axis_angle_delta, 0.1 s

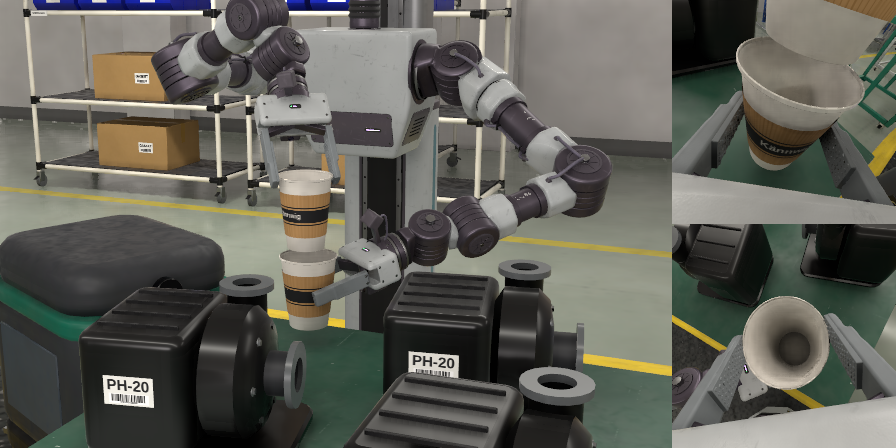R 619 133 888, 49 42 -76, 64 -77 -1, 83. L 617 133 711, 74 -62 -25, -64 -76 0, 75. Camera 1846 720 1153, -89 -39 -24, -40 92 0

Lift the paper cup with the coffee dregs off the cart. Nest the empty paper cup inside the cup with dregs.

right position: 0.0 0.0 0.0; rotation: 0.09 -0.01 1.00 0.2; gripper: 8.2
left position: 0.0 0.0 0.0; gripper: 7.5
